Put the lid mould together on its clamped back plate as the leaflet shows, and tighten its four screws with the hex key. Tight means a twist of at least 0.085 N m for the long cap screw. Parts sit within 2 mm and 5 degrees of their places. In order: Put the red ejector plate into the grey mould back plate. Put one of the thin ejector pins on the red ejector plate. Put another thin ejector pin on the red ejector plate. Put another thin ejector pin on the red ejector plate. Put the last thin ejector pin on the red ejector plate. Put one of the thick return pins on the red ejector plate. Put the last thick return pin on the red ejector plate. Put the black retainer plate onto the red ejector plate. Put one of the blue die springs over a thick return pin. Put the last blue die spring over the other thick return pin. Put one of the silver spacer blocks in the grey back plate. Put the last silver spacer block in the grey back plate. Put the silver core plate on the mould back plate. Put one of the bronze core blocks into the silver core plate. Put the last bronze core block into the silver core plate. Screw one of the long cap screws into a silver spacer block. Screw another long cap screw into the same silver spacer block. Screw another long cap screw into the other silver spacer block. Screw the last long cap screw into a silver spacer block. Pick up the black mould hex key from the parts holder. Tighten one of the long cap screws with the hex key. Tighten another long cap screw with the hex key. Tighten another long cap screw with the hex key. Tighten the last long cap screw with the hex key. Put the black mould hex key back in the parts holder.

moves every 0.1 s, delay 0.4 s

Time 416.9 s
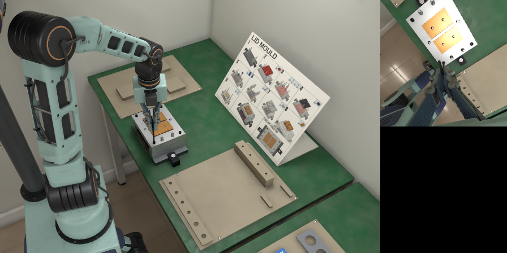C547 R470714462499600501598500518004e431594402

R500496500500466500500
R500499500500453500500
R500500500500447501500
R500500500500444501500
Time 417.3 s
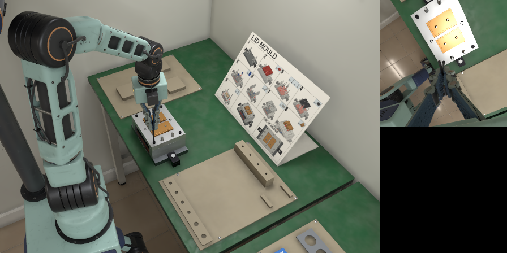C547 R470713462500600500595500530004e431594401

R500500499500442501500
R500500498501442500500e500500498
R501500499501443500500
R501500500500443500500
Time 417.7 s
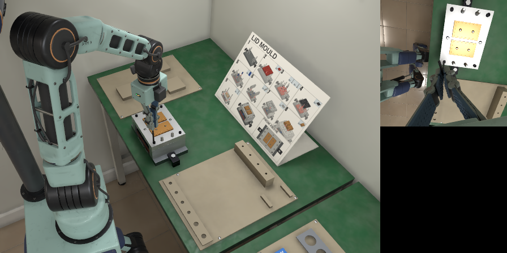C547 R470712462499600500552501586004e433594400

R502500500500443500500
R502500500500444501500
R502500500500443501500
R502500502500442500500
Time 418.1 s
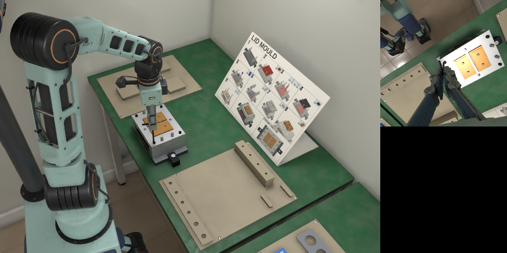C547 R470713461500600500467500594004e433594399

R502500502500442500500
R501500502500443500500
R500500503500443500500
R500500504500442500500
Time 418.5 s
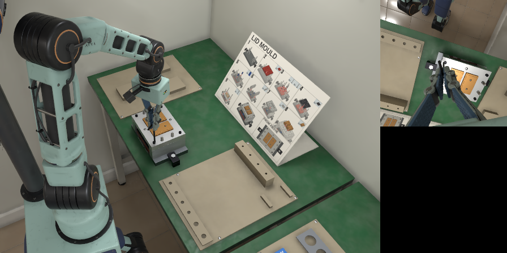C547 R471713462500600500407500536004e435594399

R499500504500443501500e499501503
R498500503500442501500e499500502
R497500503501443500500
R497500502501442500500
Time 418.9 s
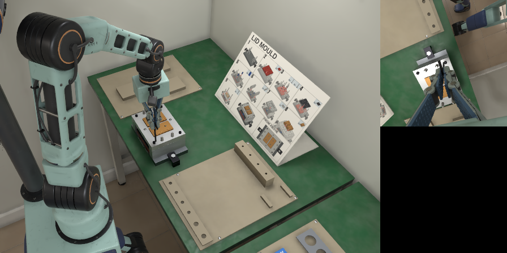C547 R472712463501600500412501452004e436594399

R496500501500443500500
R496500500500442500500
R496500499500446501500
R497500498500459501500
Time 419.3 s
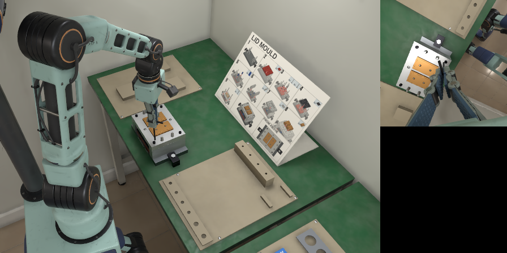C547 R471713464501600501480501402004e436594400

R498500499500474500500
R499500500500487500500
hold
hold
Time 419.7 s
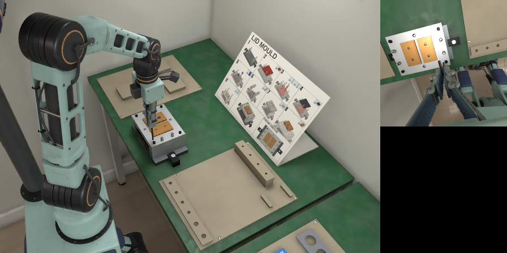C547 R469713464500600500558500419004e437594399

R503500496501496500500
R505500493501492500500
R504501495501494500500
R501502499500498500500
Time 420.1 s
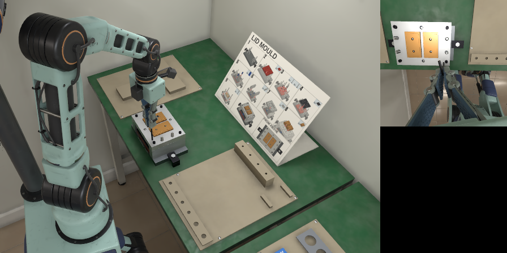C547 R469713464500600500572500430004e437594398

R500504500
R500505500500501500500
R500504500500506500500
R500501500500514500500
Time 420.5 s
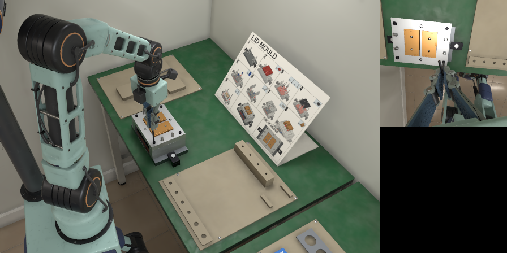C547 R470713462500600502577501436004e437593396

R500501500500531500500
R500501500500548500500
R499501500499557500500
R499501500499559500500e495501504
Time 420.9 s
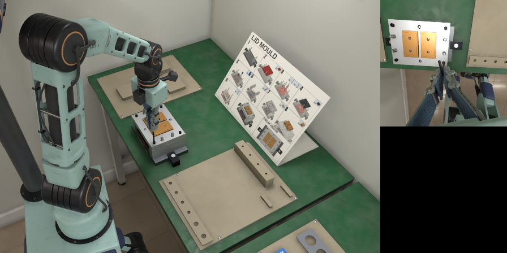C547 R470714462500600501573501431004e437594398

R500501500499558500500
R500501500499558499500
R500501500500559500500
R500501500500558500500
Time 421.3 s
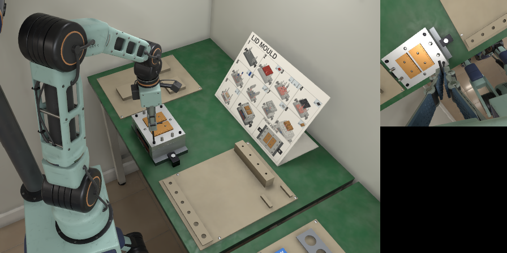C547 R470714462501600501510501400004e437594398

R500501500499557500500
R500501500499557500500
R500501500500557500500
R501501499500557500500
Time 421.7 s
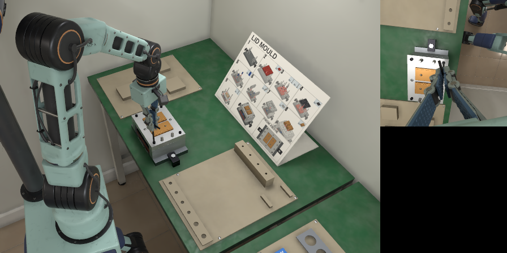C547 R470714462501600501429501429004e436594399

R501501500499558500500e495501506
R500501500499557500500
R500501500499558500500
R500501499500558500500
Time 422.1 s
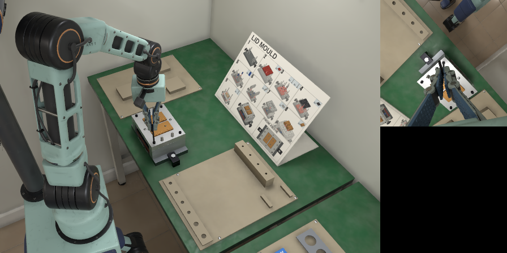C547 R470714463501600500400501508004e435594400

R500501499500558500500
R500501499499558500500
R500501499499557500500
R500501499499557500500e494501504
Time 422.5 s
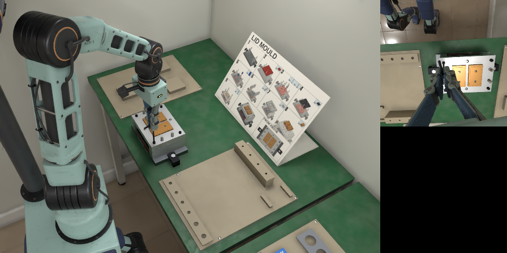C547 R470714463500600500442500581004e434594401

R500501499500558500500
R500501499499558500500
R500501499499558500500
R500501499499553499500
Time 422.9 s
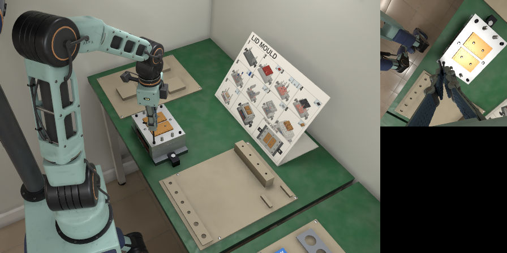C547 R470714462499600500525500597004e433594402

R499501500500534499500
R500501500
hold
hold
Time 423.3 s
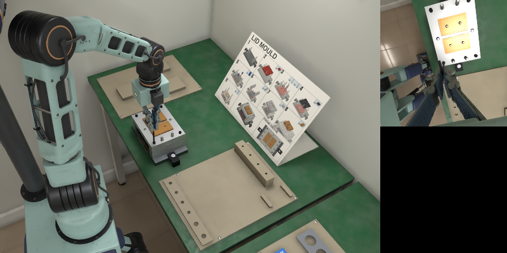C547 R470714462499600501590501543004e431595402

R500501500499495500500
R500500500500491500500
R500497500500493500500
R500495500500494500500
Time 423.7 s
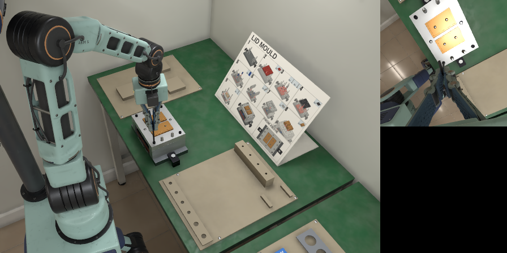C547 R470715462499600501597501525004e430595402

R500495500499481500500
R500497500500466500500
R500499500500455500500
R500500499500449500500
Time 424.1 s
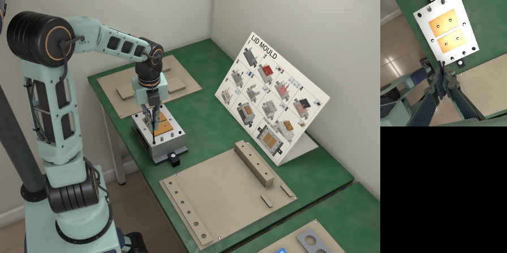C547 R470714462499600501594500533004e430594401

R499500500500447500500
R499500499500446500500e500499499
R500500498500445500500
R501500499500445500500
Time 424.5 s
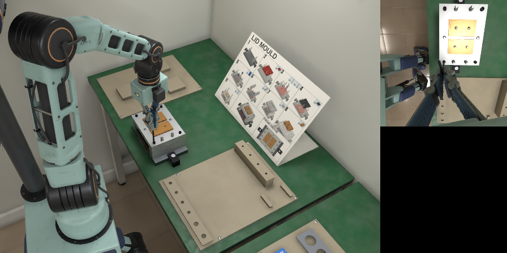C547 R470713462500600500563500578004e432594400

R502500499500445500500
R502500499499445500500
R502500500499446500500
R503500501500445501500
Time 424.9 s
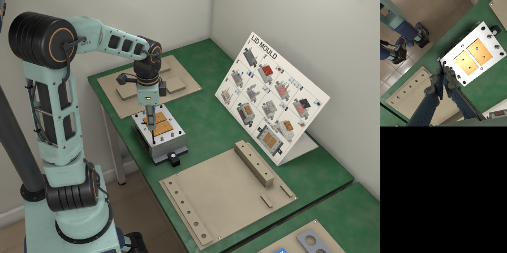C547 R470713462501600500486500599004e432594399

R503500502500445501500
R502500502500446500500
R502500503500444500500
R501500503500445500500e499501502
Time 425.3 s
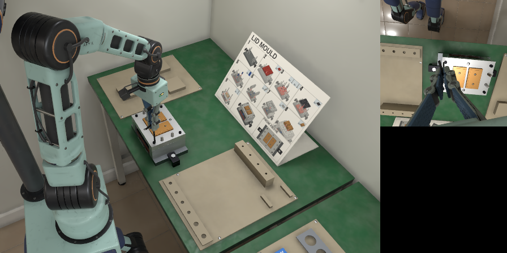C547 R471713461501600500417501556004e434594399

R500500504500446500500
R498500504500445500500
R498500503500445500500
R498500502500448501500
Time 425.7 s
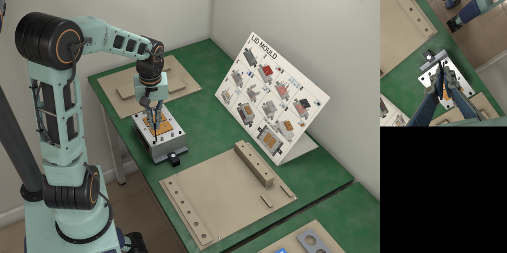C547 R472713462501600500403501476004e435594399

R498499501500461501500
R499500501501475500500
R499500501501487500500
hold
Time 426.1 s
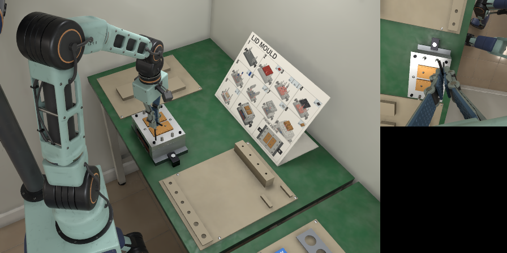C547 R471713464501600501451501413004e435594400

hold
R498501496499499500500
R497501493499498500500
R497501495500498499500
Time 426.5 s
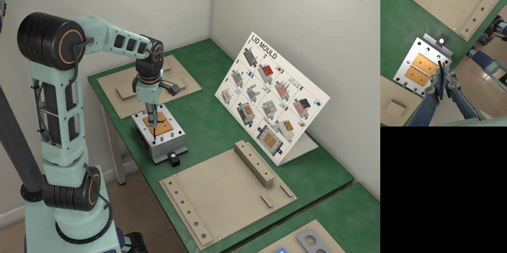C547 R471713464500600502483502401004e436594399

R499502498
R500504500
R501505500500501501500
R500504500500505501500
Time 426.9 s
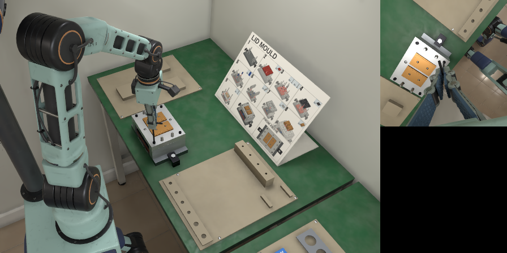C547 R470713463500600501485501401004e436594398

R500501500500514500500
R499501500499532499500
R500501500499550500500
R500501500500558500500
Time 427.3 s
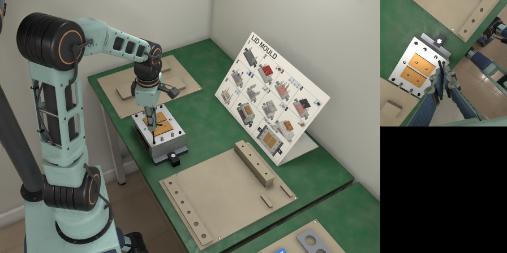C547 R470714462500600501484501401004e436594398

R500501500500558500500e495501504
R500501500500559500500
R500501500499559500500
R500501500500558500500
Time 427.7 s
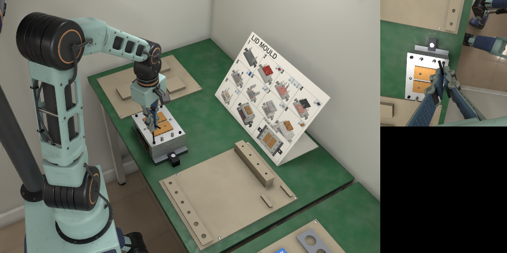C547 R470714463501600500434501425004e436594399

R500501500500558500500
R500501500500559500500
R500501500499559500500
R500501500500559500500e495501505
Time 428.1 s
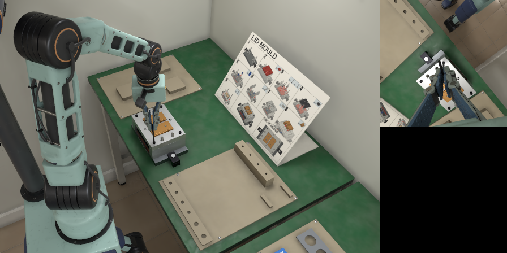C547 R470714463501600500400501504004e434594400

R500501499500559500500
R500501499500559500500
R500501500499558500500
R500501500499559500500
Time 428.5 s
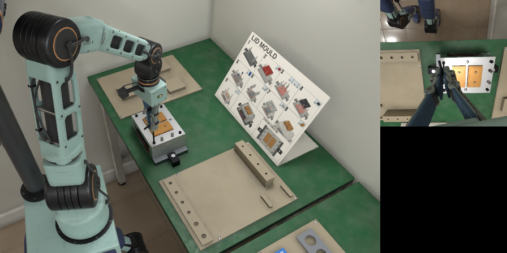C547 R470715463500600500440501580004e433594401

R500501500500559500500
R500501499500558499500e492501504
R500501500500558499500
R500501500499559500500
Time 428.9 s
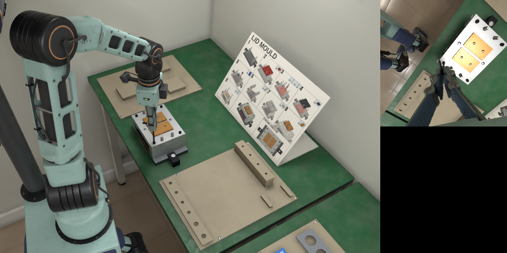C547 R470715463500600499524501597004e431595402

R500501500500559500500
R500501500500558499500
R500501500500555499500e488503506
R500501500500535500500
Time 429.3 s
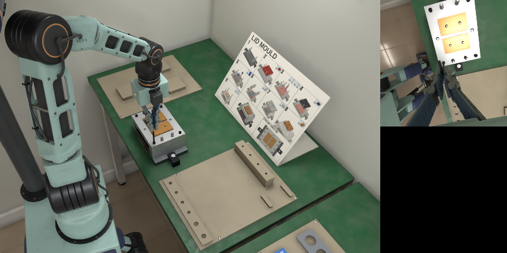C547 R470715462499600500591501542004e429595404

hold
hold
R500501500500500500500
hold
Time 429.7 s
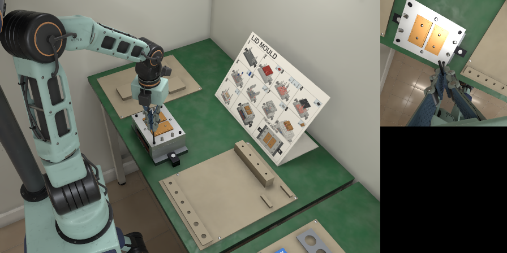C547 R470715462499600501593501463004e425596405

hold
hold
Re504499499
Re508499497
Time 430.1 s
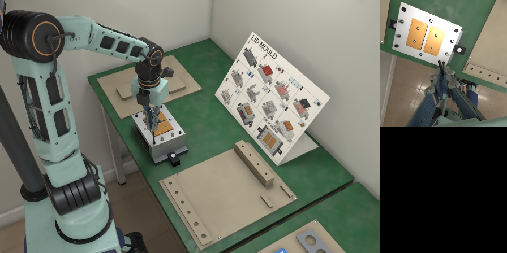C547 R470715462499600501591501458004e424596406

Re509499496
R500501500500496500500
R500501500500492500500
R500499500500492500500
R500496500500495500500
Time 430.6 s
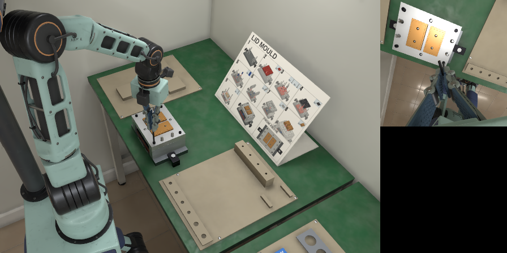C547 R470715462499600501591501458004e426595405

R500494500500487500500
R500496500500472500500
R500498501500458501500
R500499501500448501500
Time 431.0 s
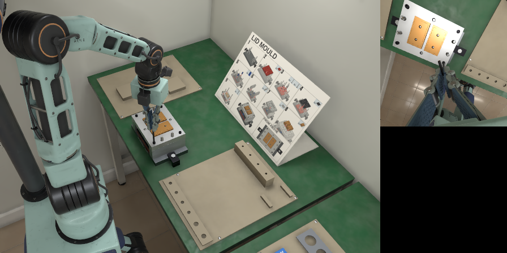C547 R470715462499600501594501465004e427595404

R500500500500444500500
R499500499501443500500
R499500498500443501500
R500500498500443501500
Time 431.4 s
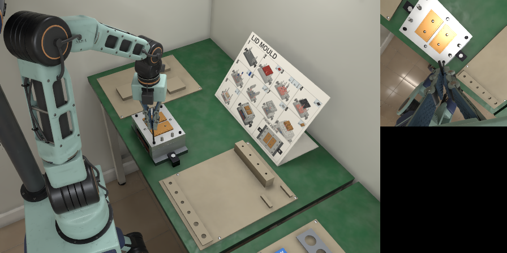C547 R470713462499600500600501503004e429595402

R500500499500442500500
R501500499500443500500
R501500499500442501500
R502500499500442501500
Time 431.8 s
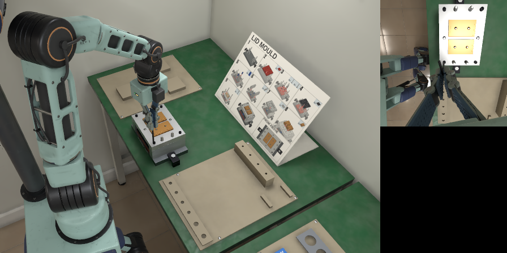C547 R470713462499600500563501578004e432594401

R502500500500443500500
R502500500500443500500
R503500501500443501500e500500502
R503500502500442501500
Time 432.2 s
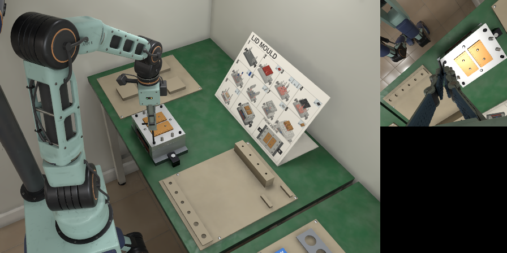C547 R470713462500600499480501598004e433594399

R502500503500443500500
R502500503500443500500
R501500503500443501500
R499501504500444501500
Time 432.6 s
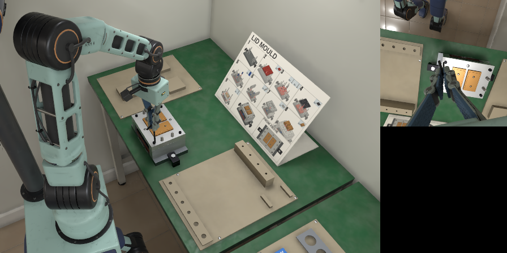C547 R471713462500600500412501548004e434594399

R498500504501443500500
R498500503501443500500
R497500502500442500500
R496500502500443501500e499500501
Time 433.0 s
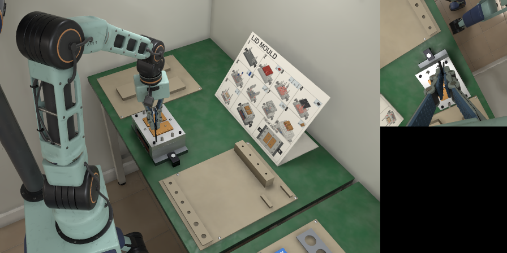C547 R472713463501600500407500464004e436594400

R496499501500453501500
R497500501500468500500
R499500500500482500500
hold
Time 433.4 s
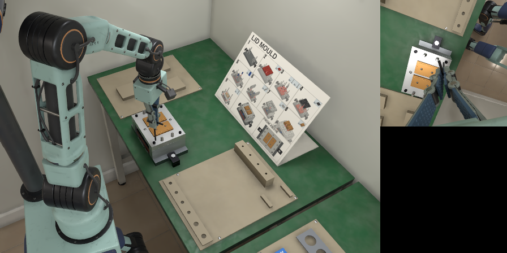C547 R471713464501600501467501406004e437594400

hold
R500500499501499500500
R500500496501495500500
R500500492501492500500
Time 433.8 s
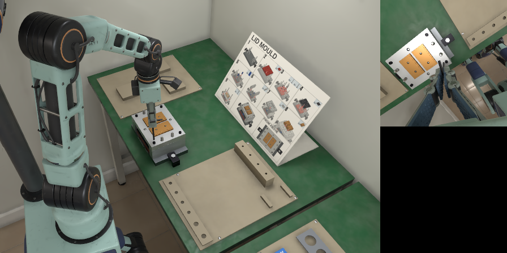C547 R470713465500600500518500402004e436594400

R500501494
R501502498500498500500
R501504500
R500506500500501500500
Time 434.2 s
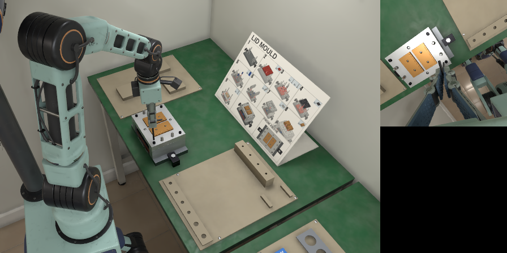C547 R470713464500600501523501403004e436594399

R499504500500506500500
R499501500500514500500
R500501500500531500500
R500501500500548500500
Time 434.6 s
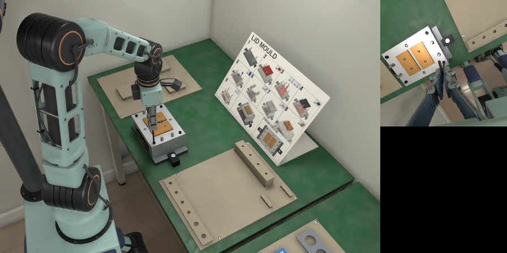C547 R470714462500600502528502404004e436594398

R499501501500557500500
R499501501499558500500
R500501501500557500500
R500501500500558500500
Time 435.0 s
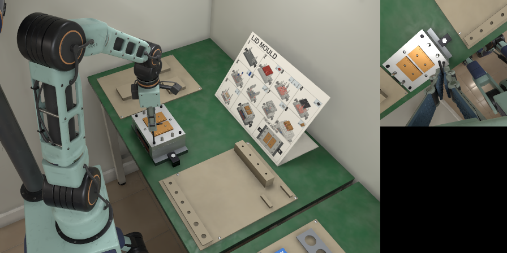C547 R470715462501600502504502400004e436594398

R500501500500558500500e495501504
R500501500500557500500
R500501501500558500500
R500501500500558500500
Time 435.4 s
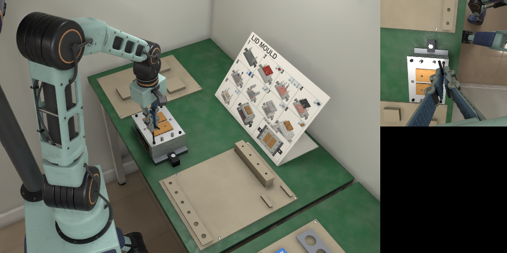C547 R470715463502600500427501432004e436594399

R500501500500557500500
R501501500500558500500
R501501500500558500500
R500501500499558500500e494501506
